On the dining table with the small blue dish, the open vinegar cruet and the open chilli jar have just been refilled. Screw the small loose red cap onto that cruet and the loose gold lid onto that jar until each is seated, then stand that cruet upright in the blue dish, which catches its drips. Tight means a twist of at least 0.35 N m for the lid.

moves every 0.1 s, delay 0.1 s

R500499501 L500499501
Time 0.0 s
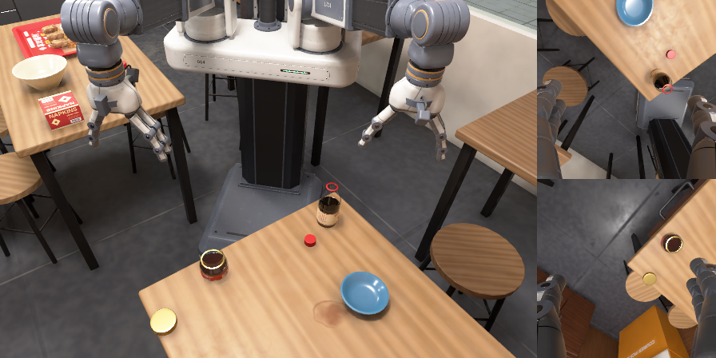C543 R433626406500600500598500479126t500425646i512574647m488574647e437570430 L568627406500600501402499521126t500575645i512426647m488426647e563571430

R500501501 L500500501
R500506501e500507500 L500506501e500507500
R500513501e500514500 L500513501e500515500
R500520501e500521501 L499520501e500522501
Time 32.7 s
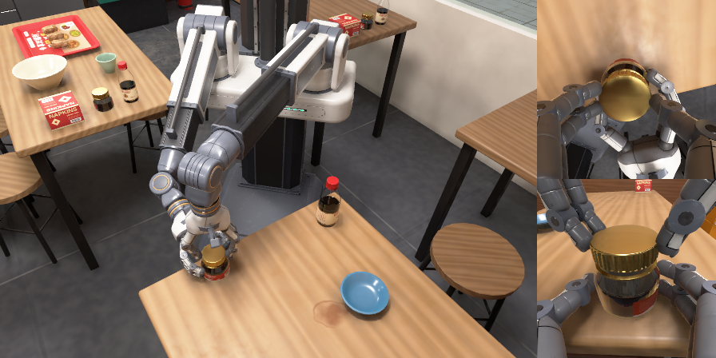C543 R469703391557526422419500441059t500462645i512538647m488538647e439677462 L470691390500600500403500475048t500532645i512467647m488467647e481629413

hold
hold
hold
Rt500518497i500487498m500484498 L501499501500509500500t500482495i500514497m500513497
Rt500525494i500481497m500479496 L500499501500519500500t500476492i500519495m500519495
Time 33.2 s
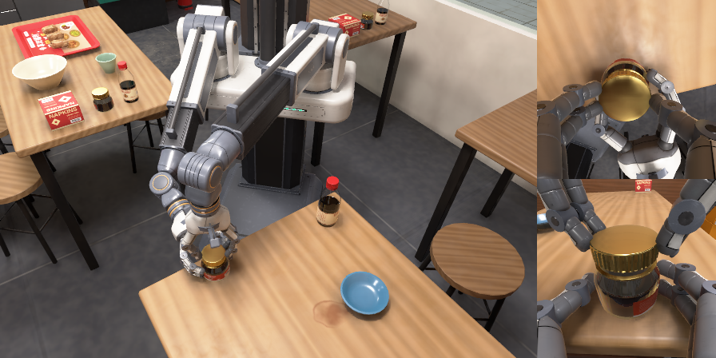C543 R469703391557526422419500441058t500462645i512538647m488538647e439677462 L470691390500600500402500479048t500532645i512467647m488468646e481629413

Rt500526493i500481496m500478495 L500499501500531500500t500475492i500520495
Rt500527493i500480496m500477495 L500499502500542500500t500474491m500520495
L500499502500550500500t500474492i500520495
L500499502500555500500
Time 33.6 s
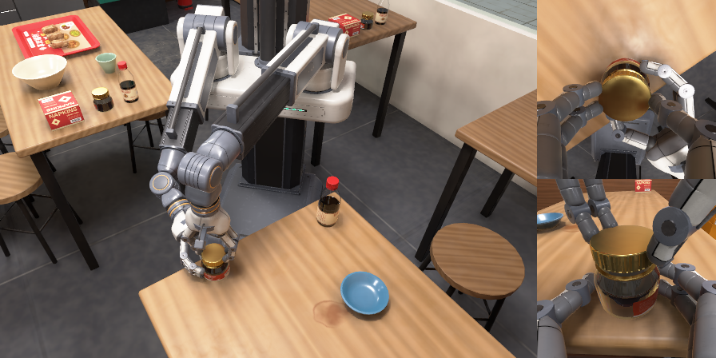C543 R469703391557526422419500441058t500463645i512538646m488537647e439677462 L470691391500600500403500524047t500532645i512467646m488468646e481629413

L500499502500557500500
L500499502500557500500
L500499503500557500500
L500499503500557500500
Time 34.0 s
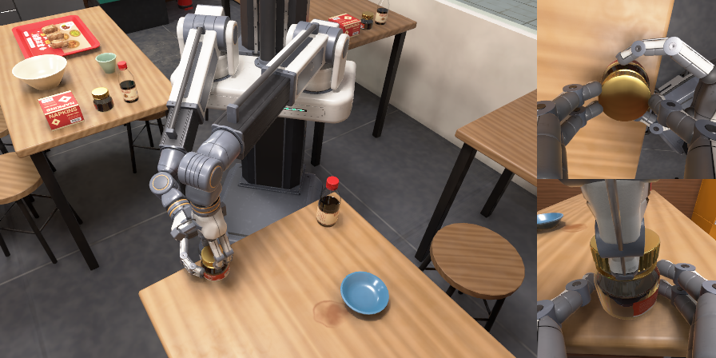C543 R469703391557526422419500441058t500463645i512538646m488537647e439677462 L470691391500600500458500591047t500531645i512467646m488468646e481629414

L500499502500557500500
L501499502500558499500
L501499502500558499500
L501499502501557499500
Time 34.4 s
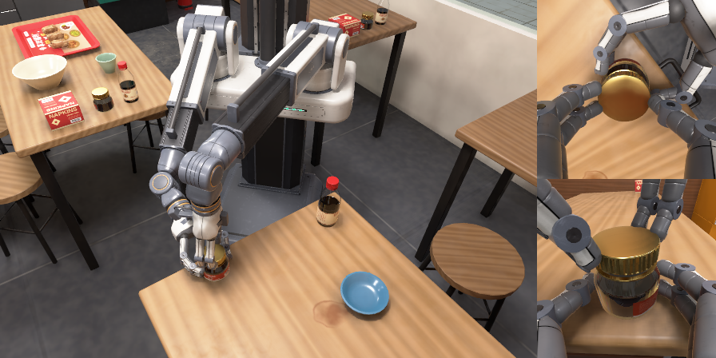C543 R469703392557526422419500441058t500463645i512538646m488537647e439677462 L470691391500600500528500596047t500531645i512467646m488467646e481629414

L501500502501557500500
L502500502501557500500
L502500502500558499500
L502500501500557499500
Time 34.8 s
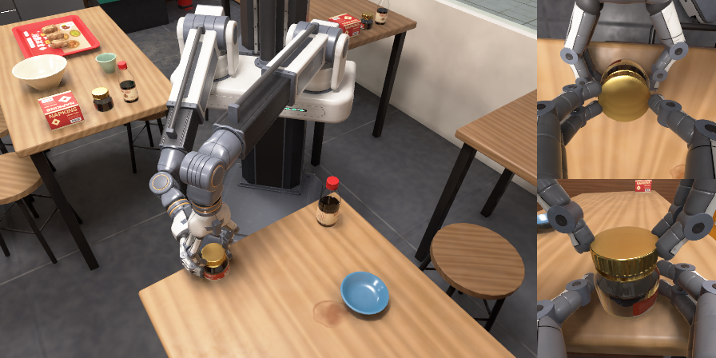C543 R469703392557526422419500441058t500463645i512538646m488537647e439677462 L471691391500600500593500537047t500531645i512467646m488467646e481630414

L501499501500556499500
L502500501501555499500
L501500501501551499500
L501499501500547499500
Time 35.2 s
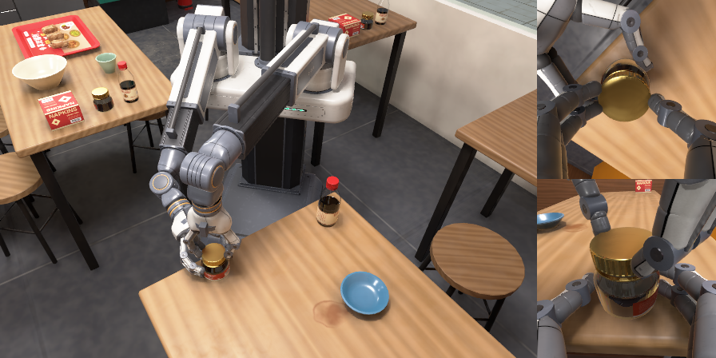C543 R469703392557526422419500441058t500462645i512538646m488537647e439677462 L471691391500600500595500469047t500531645i512467646m488467646e481630414

L501499501500541500500
L501499501500537500500
L502499501500531499500
L502499502500527499500
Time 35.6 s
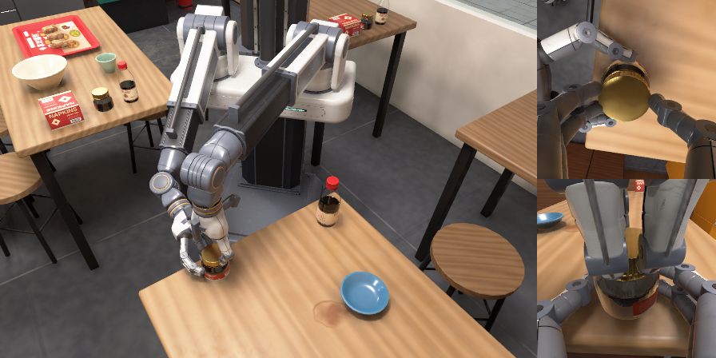C543 R469703392557526422419500441058t500462645i512538646m488537646e439677462 L471691390500600500564500423047t500531645i512467646m488467646e482630414

L501499502500522499500
L501499501500519500500
L501499501500516500500
L502499501500514499500
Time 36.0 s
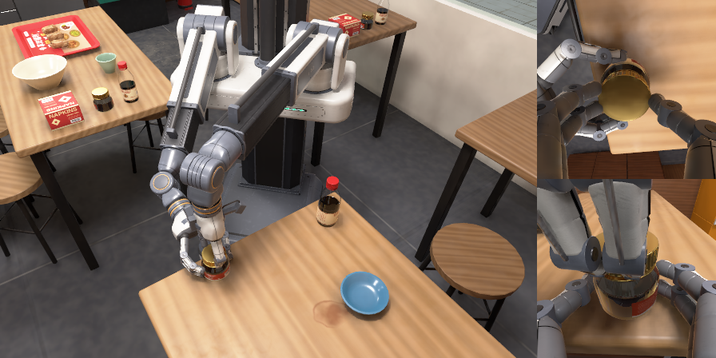C543 R469703392557526422419500441058t500462645i512537646m488537646e439676462 L471691390500600499538500408047t500531645i512467646m488468646e482630414

L502499501500509499500
L502499501500506500500
L502499501500504500500
L501499502500504499500
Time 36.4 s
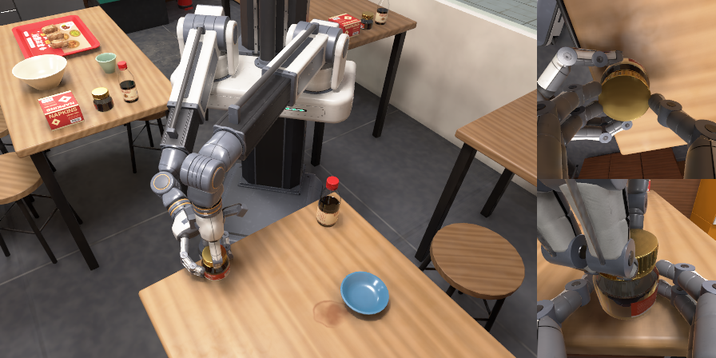C543 R469703392556526421419500442058t500462645i512537646m488536646e439676462 L471692390499600500528500404048t500532645i512467646m488468646e482630414

Rt500527493i500482497m500479496
L501499501500503500500
L502499501500503500500
hold
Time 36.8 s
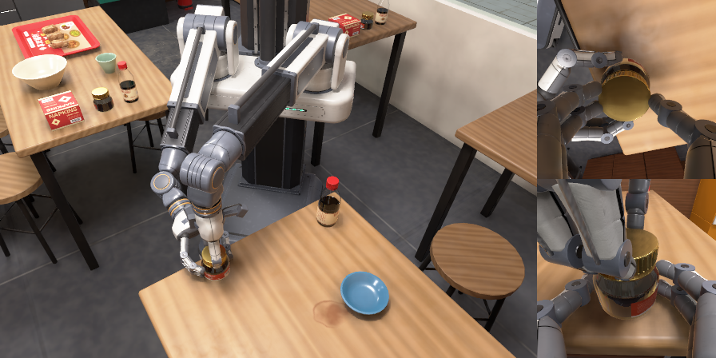C543 R469703392556526421419500442058t500462645i512537646m488536646e439676462 L471691390500600500525500403047t500532645i512467646m488467646e482630413

hold
hold
Rt500514498i500491499m500489499 Lt500487497i500510498m500510498
R499498501t500499500i500499500m500499500 L501498501t500499500i500500501m500501500
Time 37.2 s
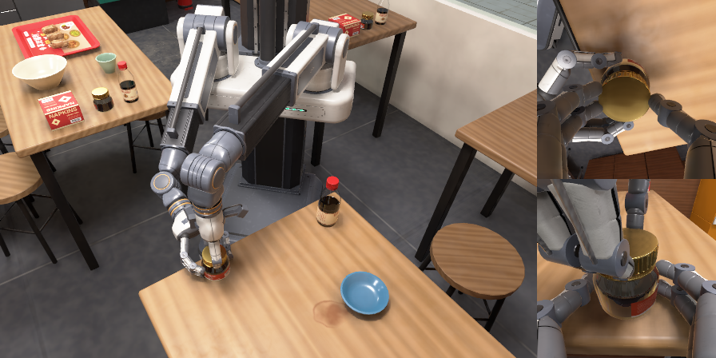C543 R469703392556526421419500442058t500462645i512537646m488536646e439676462 L471691390500600500525500403048t500532645i512468646m488467646e482630413

R499498502t500499500i500501500m500501500 Lt500501500i500499500m500499500
R499498502t500498500i500503500m500503500 L500497501t500502500i500497500m500497500
R498498503t500498500i500504500m500504500 L500496501t500503500i500497500m500497500
R497498505t500493500i500508500m500508500 L501493501t500508500i500493500m500493500
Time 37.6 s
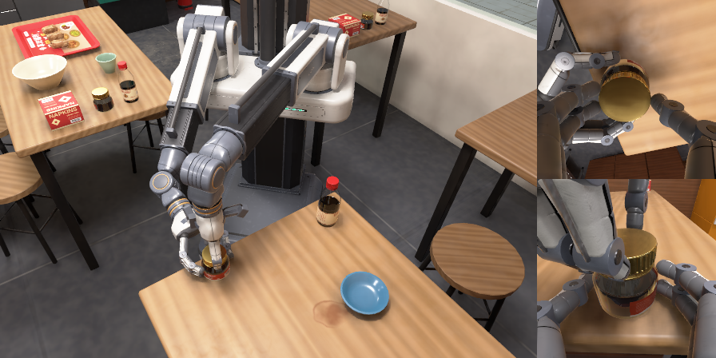C543 R469703392557526422419500441063t500458646i512539646m488539646e439676462 L471691390500600500524500403053t500534645i512465647m488464646e482630414

R493497511t500492499m500508500 L503485504499501498500t500515500i500487500m500486500
R487495519t500495499 L508477508498502494500m500489500
R479491528t500499500 L520478520497506484500
R476488534 L533483531496509475500
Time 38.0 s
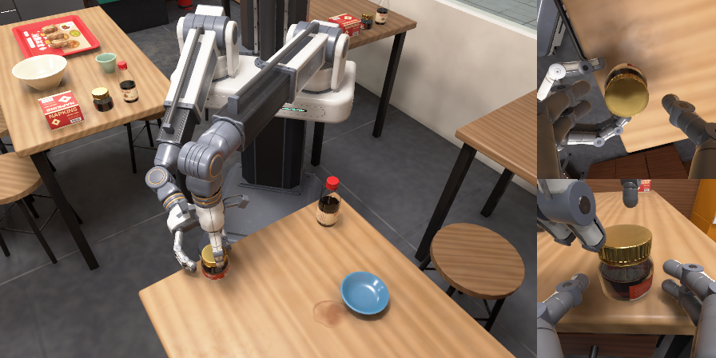C543 R463701399557526422419500441077t500451645i512546646m488546646e434675469 L475684394510599497520495402079t500549646i512453647m488452646e480624418

R478487530 L540488538496511469500
R484487522 L542491540496511467500
R492491511 L543494540498510466500
L544496541499510465500
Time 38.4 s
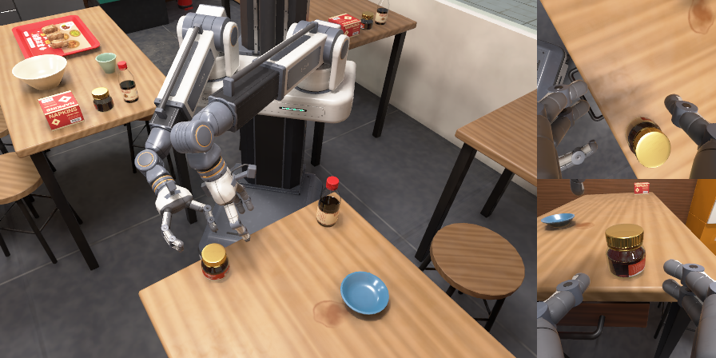C543 R456697408557526422419500441077t500452646i512546646m488547646e430671477 L491680407545588488502486401081t500550645i512452647m488452646e477626433

R500499501 L544496540500509465500
L544497540501508465500
L543497540502506465500
L542497538502505466500
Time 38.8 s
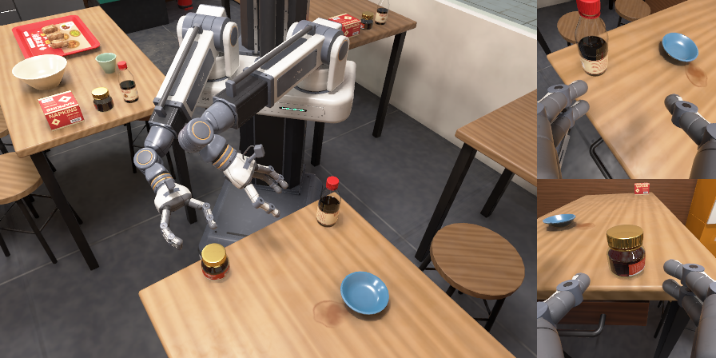C543 R456697409557526422419500441077t500452646i512546646m488547646e429670478 L510678423579558480483489402081t500550645i512452647m488452646e476638453

L535497531502504472500
L526498523502502479500
L513499513501501489500
L505499505501500496500
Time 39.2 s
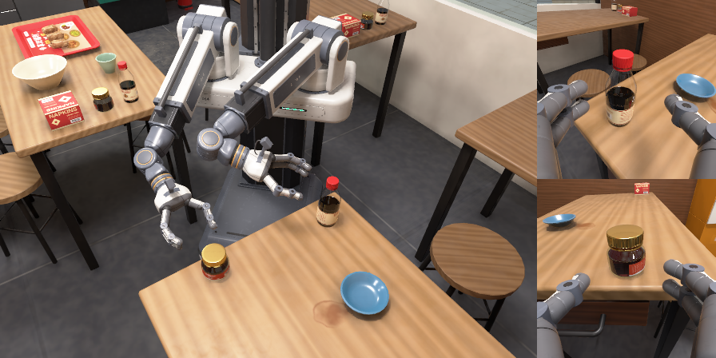C543 R456697409557526422419500441077t500452646i512546646m488547646e429670478 L523677434593527477476499403081t500550645i512452647m488452646e481653467

hold
hold
hold
hold
L504507500t500494500i500505500m500505500
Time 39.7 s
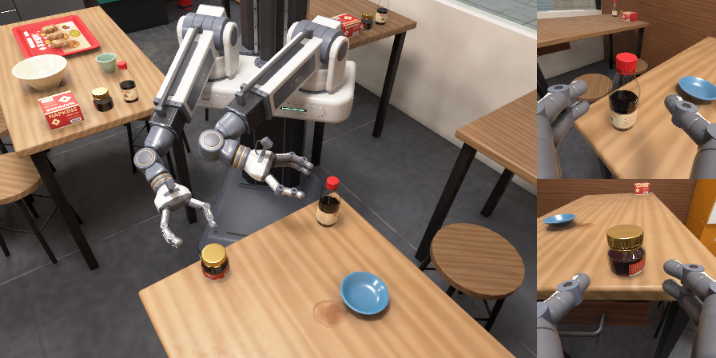C543 R456697409557526422419500441077t500452646i512546646m488547646e429670478 L524677434594526477476500403081t500550645i512452647m488452646e482654468

L509515499
L515524498m500505500
L519529497i500505500m500505500
L524529495t500497500i500505500m500505500
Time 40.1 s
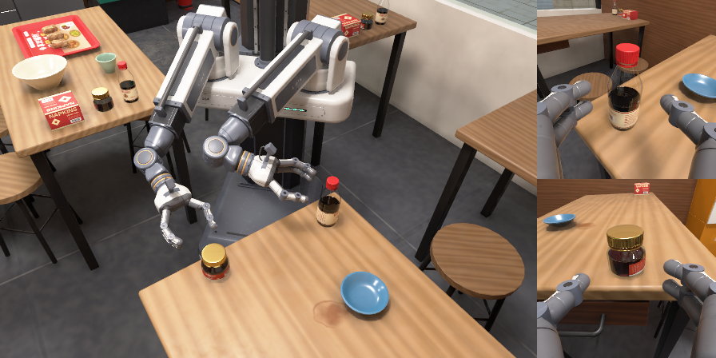C543 R456697409557526422419500441077t500452646i512546646m488547646e429670478 L527683434594526477476500403072t500544645i512456647m488456646e484659467

L526525494t500496500i500505500m500505500
L525518495t500495500i500505500m500505500
L520512496t500495500i500505500m500505500
L512505498t500495500i500505500m500505500
